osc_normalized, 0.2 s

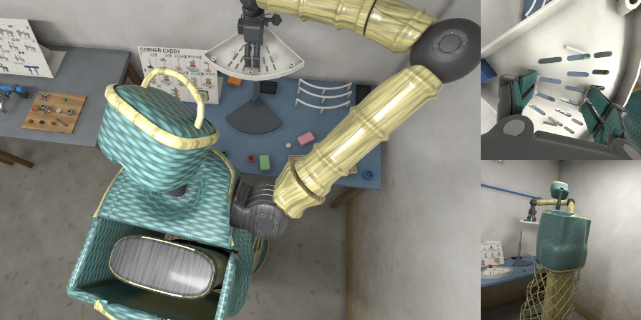R 598 -69 567, 0 0 -100, -100 -9 0, 90. Base. Camera -58 -220 1297, 33 14 -94, 23 -97 -6

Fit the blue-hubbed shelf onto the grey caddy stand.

[0.069, 0.056, -0.144, 0.000, 0.000, 0.000, -0.34, 0.000, 0.000, 0.000]
